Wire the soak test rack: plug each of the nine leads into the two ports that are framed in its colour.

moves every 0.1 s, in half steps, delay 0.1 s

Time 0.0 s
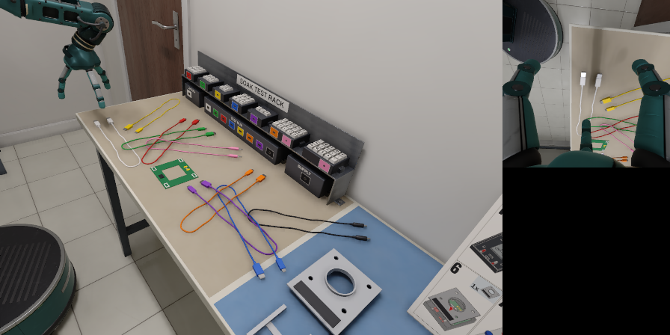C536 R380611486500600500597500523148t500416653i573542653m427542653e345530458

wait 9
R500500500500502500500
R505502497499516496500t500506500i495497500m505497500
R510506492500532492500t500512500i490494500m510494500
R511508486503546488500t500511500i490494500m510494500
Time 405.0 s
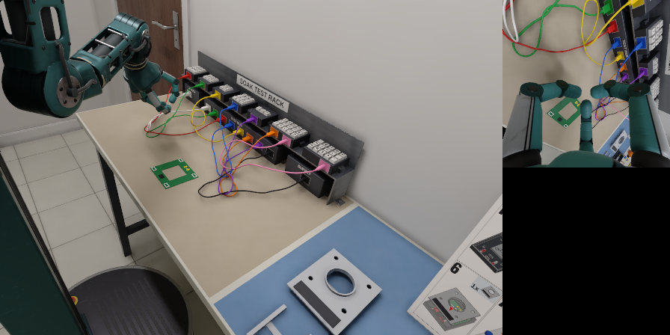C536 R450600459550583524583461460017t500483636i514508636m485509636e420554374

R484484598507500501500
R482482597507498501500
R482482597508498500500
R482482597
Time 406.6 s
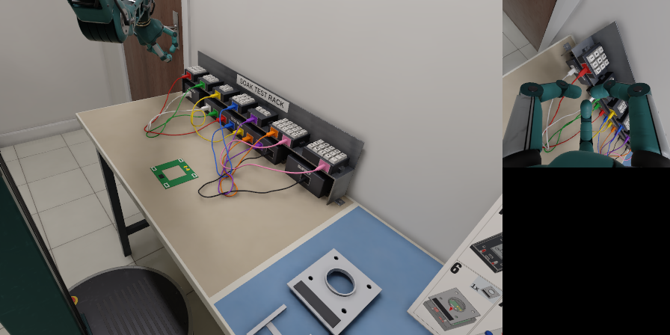C536 R437588531550577539584468455017t500483636i514508636m485509636e423540434

R500500500
hold
R500510500e500510500
R501526499e500526500
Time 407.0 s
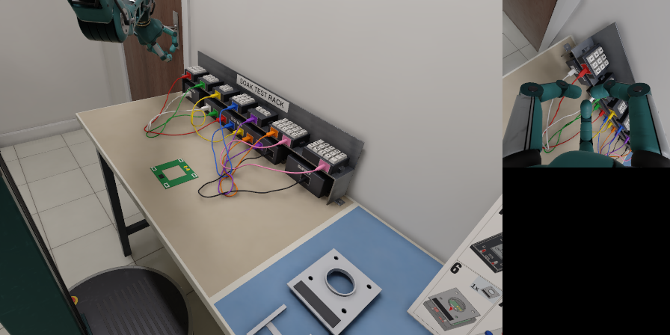C536 R437588531550577540584468455017t500483636i514508636m485509636e423540434

R501542499e500538500
R500550500e500542500
R500548500e500542500
R500542500e500540500
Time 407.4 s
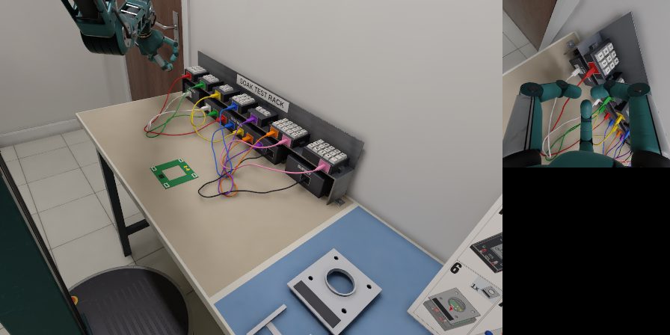C536 R437597531550577539584468455017t500483636i514508636m485509636e423547434

R500536500e500538500
R500524500e501538501
hold
hold
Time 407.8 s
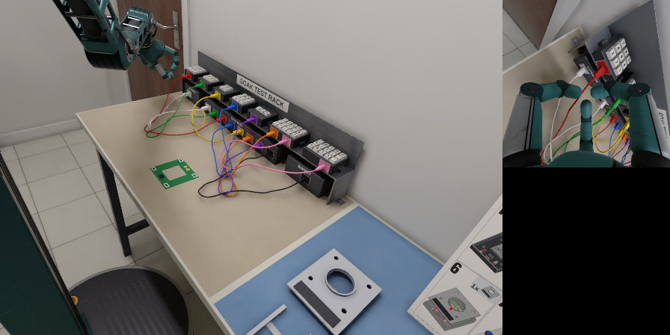C536 R437604531550577540584468456017t500483636i514508636m485509636e423556434

hold
hold
hold
R516506507497500503500
R531510516494500506500
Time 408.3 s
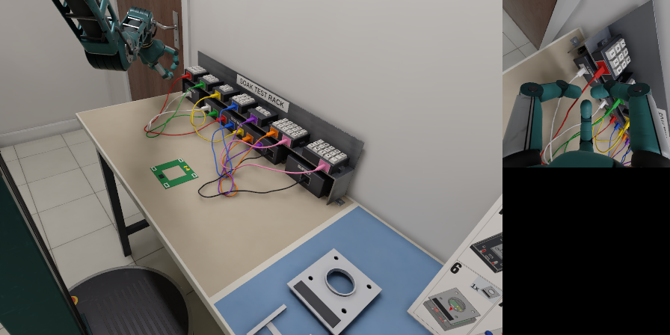C536 R437604531550577540584468455017t500483636i514508636m485509636e423556434

R536516523
R533522523497500503500
R523524517
R514518511
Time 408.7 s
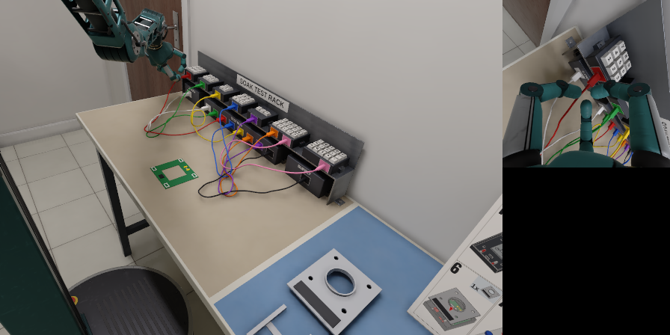C536 R444607535548580537585469456017t500483636i514508636m485509636e427552440

R504512504
hold
hold
hold
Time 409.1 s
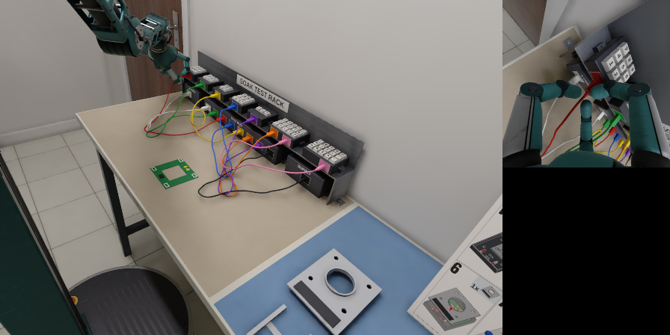C536 R446610537548580537585469456017t500483636i514508636m485509636e428550442

R501500501t500503500i498499500m502499500
Rt500505500i496498500m504498500
R501498501t500505500i496498500m504497500
Rt500504500i496498500m504497500
R501500499t500504500i501500500m504497500
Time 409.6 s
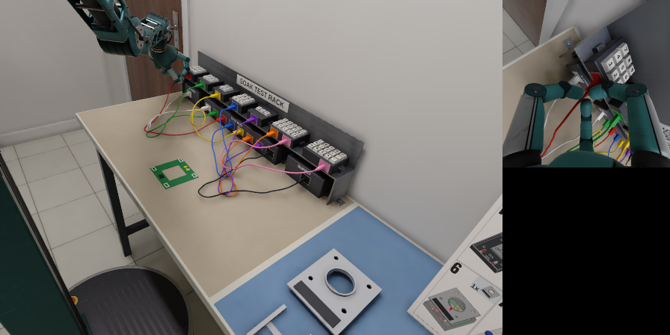C536 R446610537548580537585469456010t500487636i511507637m488507637e428550443

Rt500504500m504497500
Rt500504500m505497500
R500500500t500500499i499500500m501499499
R499500501t500503497i494497497m505497496
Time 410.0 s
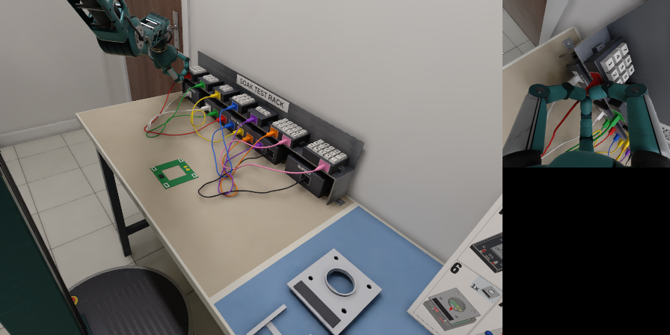C536 R446610537548580537585470456005t500491637i512507637m492505638e428550442

R497498503t500504497m506497495
R497498503
Ri497498499
Ri498499499
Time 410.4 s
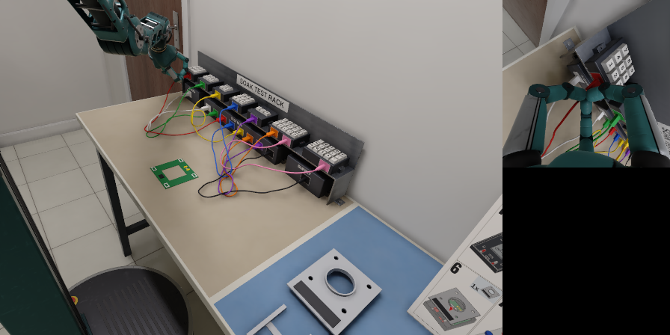C536 R446610537548580537585469456001t500491636i507504635m492505637e428550443

hold
hold
R504498504
R509498508
R513496510
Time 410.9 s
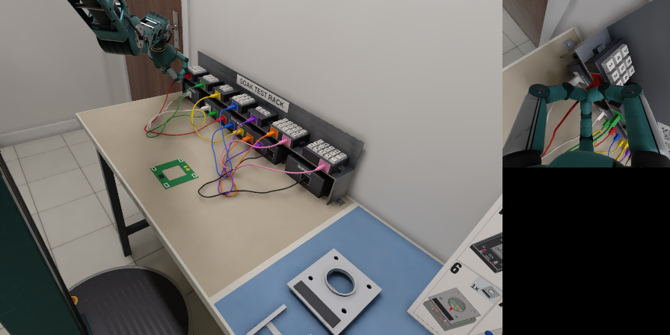C536 R445610537548580537585470457001t500491636i507504635m492505637e428549443

R519496512t500504498
R522496515503500500500
R523496517
R523496517t500505497i497499498m507496495
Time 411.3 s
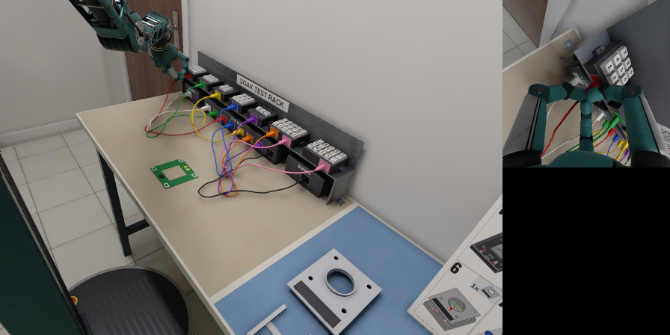C536 R446610538547580537585470457001t500491636i507504634m491505637e428548444

R522498515i497498498m508495495
R514498508t500506497m509495495
R504500501i496498497m509495494
R500502497t500507496i495497496m510494493
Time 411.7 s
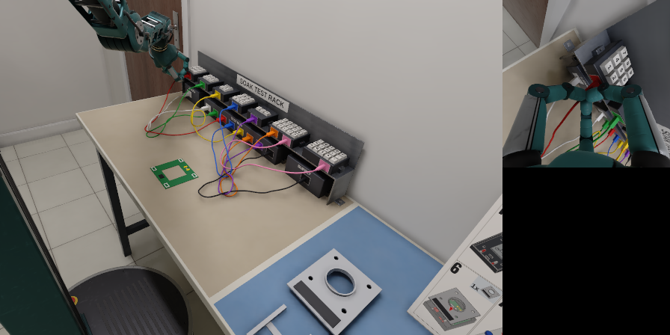C536 R446609538547580537585470457001t500491636i506504634m491505636e428548444

R494502494
Rt500508495i494497495m511494492
R497502494i495497496m510494493
R497500497t500506496i496498497m509495494
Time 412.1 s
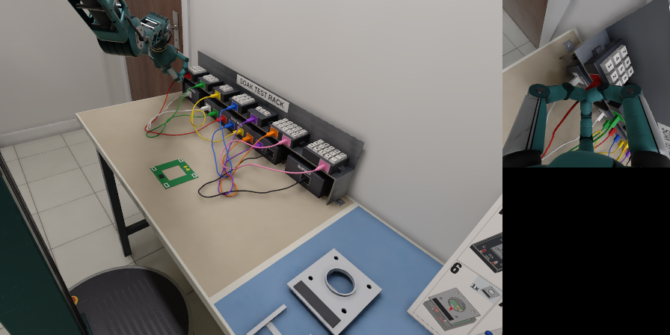C536 R446610537548580538585470456000t500491636i506504634m492505637e428550442

hold
Rt500506496
R497500497t500503497i498499498m505497495
R493500496t500497499i504502500m498501498
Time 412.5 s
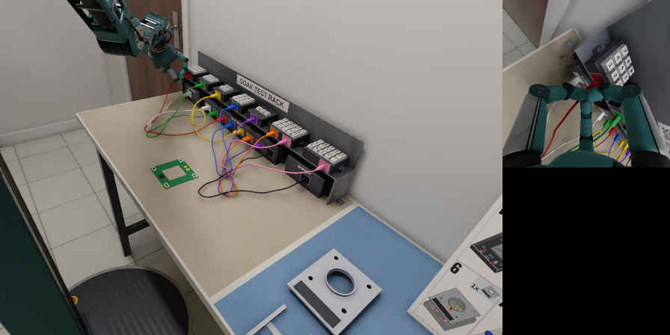C536 R445610537548580538585470456000t500491636i506504635m492504637e428550442

R490500493t500493500i507504502m494504500
R490500490t500492500i507504502m493504500
R488494489t500495501
R481490485
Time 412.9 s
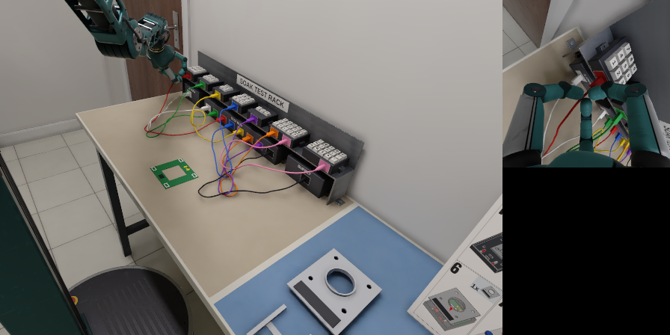C536 R444610536547580538585470456012t500485636i512507636m488507636e427551441

R468478475
R461468468
R473476477
hold
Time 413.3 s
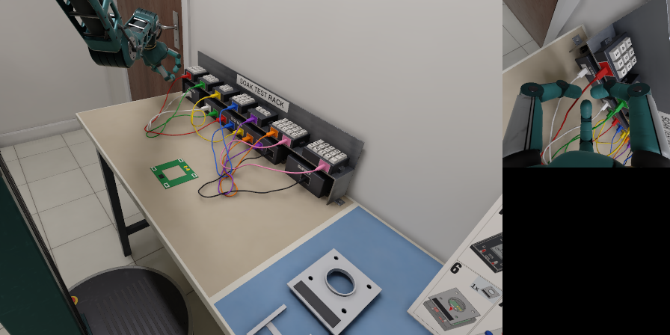C536 R437605531547580538585470457017t500483637i514508636m485508636e424556435

R500500500
hold
hold
hold
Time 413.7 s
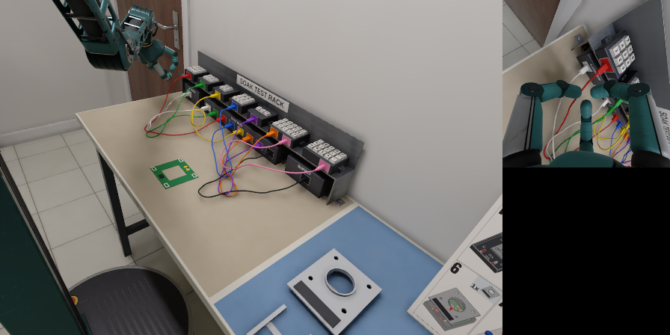C536 R436604530547580538585470456017t500483637i514508636m485508636e424556434

R480492483
R457486467
R437484450
R427486441
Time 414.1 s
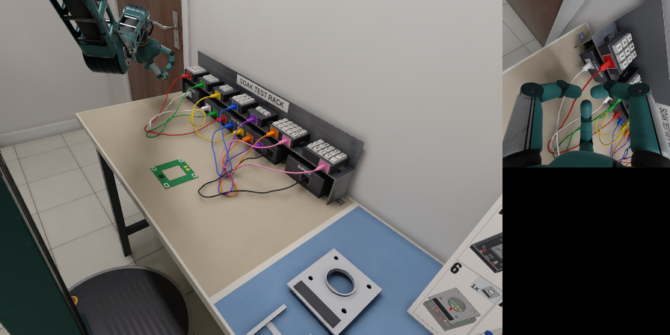C536 R432603527547580538585470456017t500483637i514508636m485508636e422558431

R421492435
R421498438
R430502443
R441502452
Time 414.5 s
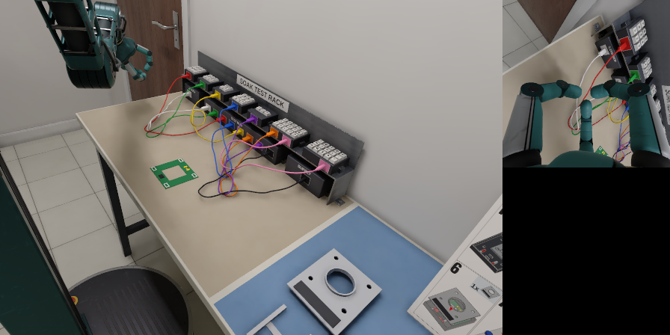C536 R415601513547579538585470456017t500483637i514508636m485508636e416564421

R454500464
R468500475
R484500488
hold
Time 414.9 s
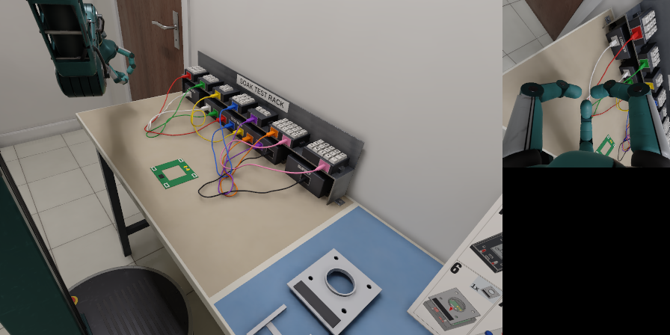C536 R405601505548579538585470456017t500483637i514508636m485508636e413566415

hold
hold
hold
hold
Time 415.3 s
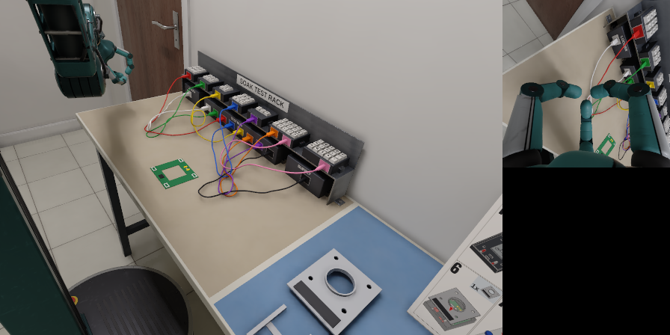C536 R404601504547580538585470456017t500483637i514508636m485508636e413566415

hold
hold
hold
hold
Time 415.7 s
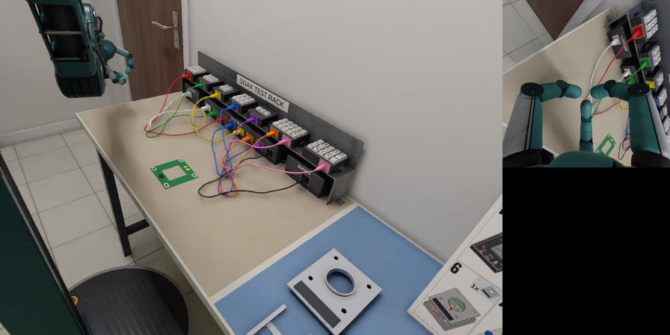C536 R404601504547580538585470456017t500483637i514508636m485508636e413566415

hold
hold
hold
hold
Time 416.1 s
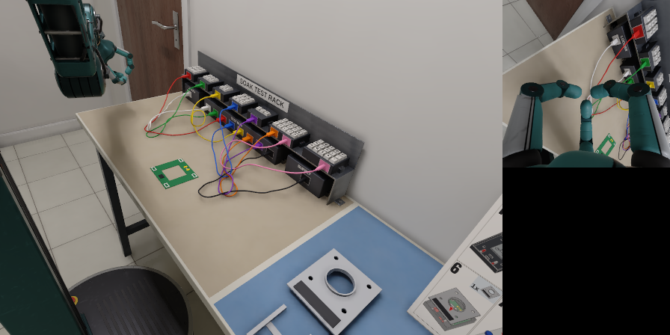C536 R404601504547580538585470456017t500483637i514508636m485508636e413566415

done
